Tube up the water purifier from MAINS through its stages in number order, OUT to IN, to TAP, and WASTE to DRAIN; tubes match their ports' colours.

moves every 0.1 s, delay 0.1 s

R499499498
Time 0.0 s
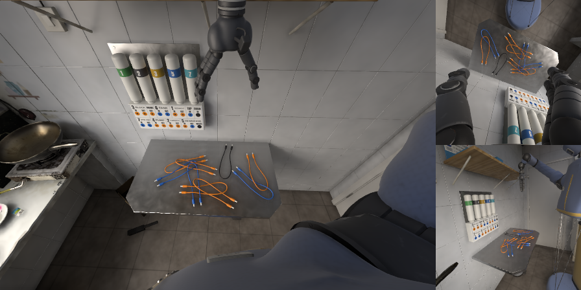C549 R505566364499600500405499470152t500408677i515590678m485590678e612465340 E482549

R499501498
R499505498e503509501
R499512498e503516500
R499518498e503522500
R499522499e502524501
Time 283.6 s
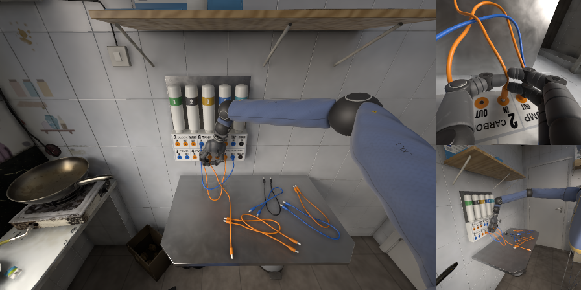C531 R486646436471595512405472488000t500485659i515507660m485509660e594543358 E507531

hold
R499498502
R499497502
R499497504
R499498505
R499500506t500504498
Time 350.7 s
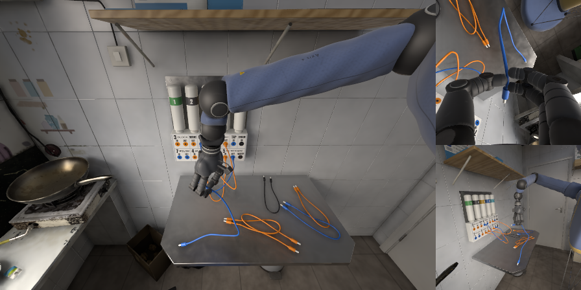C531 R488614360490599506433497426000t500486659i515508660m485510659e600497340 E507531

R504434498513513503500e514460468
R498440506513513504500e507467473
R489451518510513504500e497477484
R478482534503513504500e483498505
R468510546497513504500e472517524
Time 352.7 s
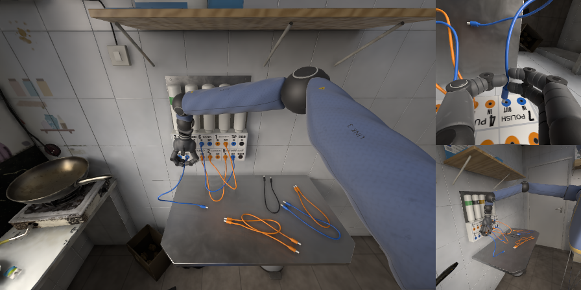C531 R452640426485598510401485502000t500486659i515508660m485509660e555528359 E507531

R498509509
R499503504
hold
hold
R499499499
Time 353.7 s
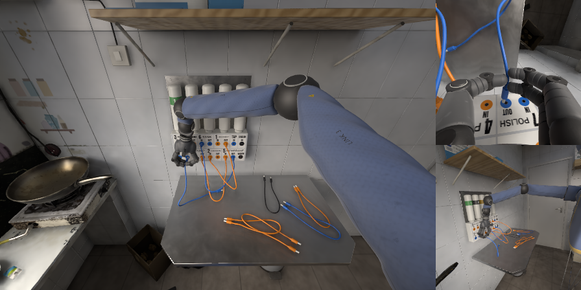C531 R452644431485598511401484502000t500487659i515508660m485509660e552532360 E507531

hold
hold
hold
R499490485
R500480469
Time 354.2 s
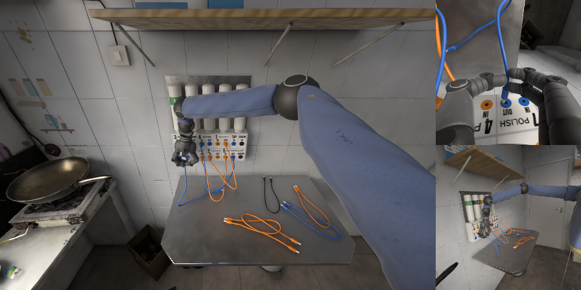C531 R452644431485598511401484502000t500487659i515508660m485509660e552532360 E507531

R501471455e521479495
R501467447e521477494
R500465444e520477493
R500465443e518477492
R501463445e516476491
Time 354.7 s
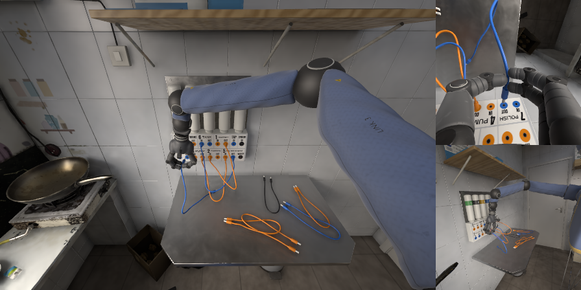C531 R451630409484598512401484502000t500487659i515508660m485509660e563521358 E507531

R502462445499500500500e515476490
R506459448501500499500
R510456451503501499500
R514453454505505499500
R516452455507510499500e512461480
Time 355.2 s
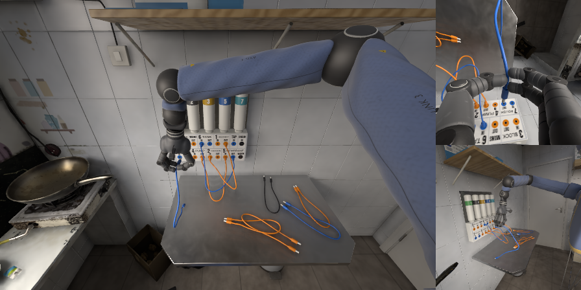C531 R455609381485598516401484502000t500487659i515508660m485509660e573505351 E507531

R517451457508515498500e505456476
R517451458507518499500e501457475
R521453460506520500500e505460474
R528456464505520501500e513464473
R541467473501519501500e529477476
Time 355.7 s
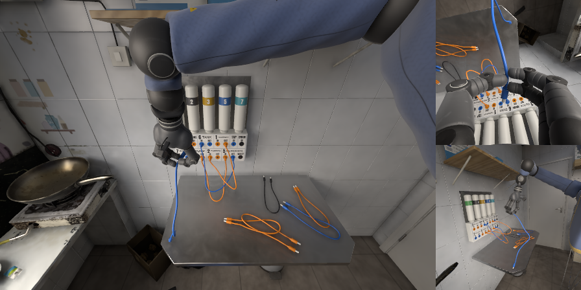C531 R465584360491594533405482526000t500487659i515508660m485509660e578483338 E507531

R554476484498519502500e544485476
R562485494496520503500e554476463
R563492499495519503500e553463446
R558494499495516503500e547462440
R550495499496513502500e542475450
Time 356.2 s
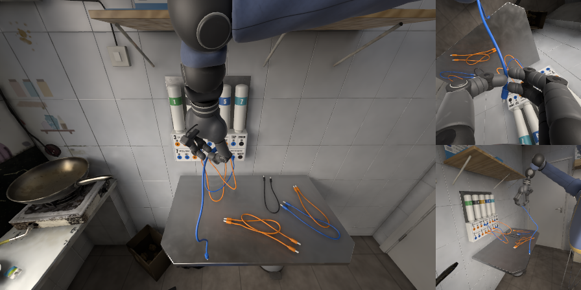C531 R493573352498594533421479557000t500487659i515508660m485509660e599468319 E507531

R538496500498508501500e535494471
R526498501e528504486
R513499502
hold
R498498498
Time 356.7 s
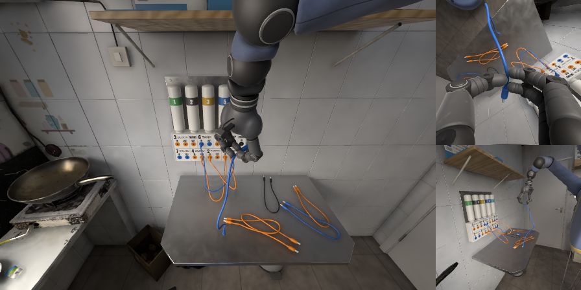C531 R512572353499595530429479567000t500487659i515508660m485509660e614462304 E507531

hold
hold
hold
hold
hold
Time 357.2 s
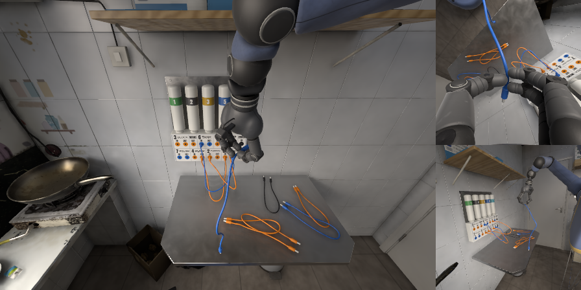C531 R512571353500595530429479567000t500487659i515508660m485509660e615462304 E507531

hold
hold
hold
R497499499
hold
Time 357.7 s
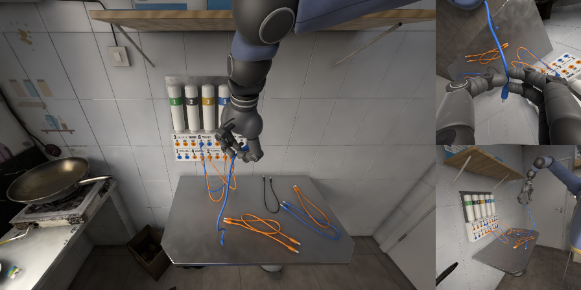C531 R512571353500595530429479567000t500487659i515508660m485509660e615462304 E507531

hold
hold
hold
hold
hold
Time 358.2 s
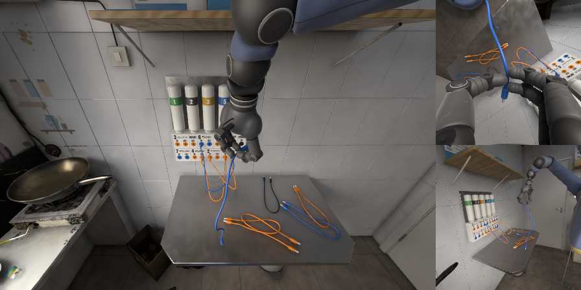C531 R512572353500595530429479567000t500487659i515508660m485509660e614462304 E507531

hold
hold
hold
hold
hold
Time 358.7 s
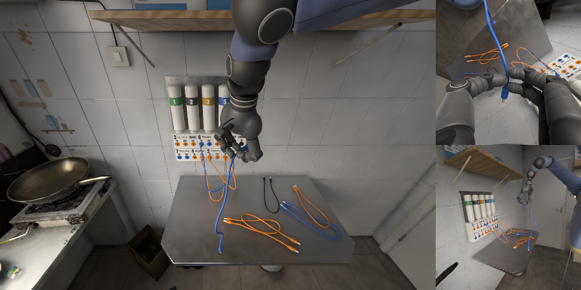C531 R512572353500595530429479567000t500487659i515508660m485509660e614462304 E507531

hold
hold
hold
hold
hold
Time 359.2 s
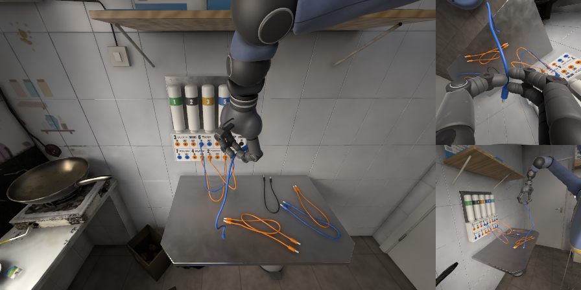C531 R512572353500595530429479567000t500487659i515508660m485509660e614462304 E507531

hold
hold
hold
hold
hold
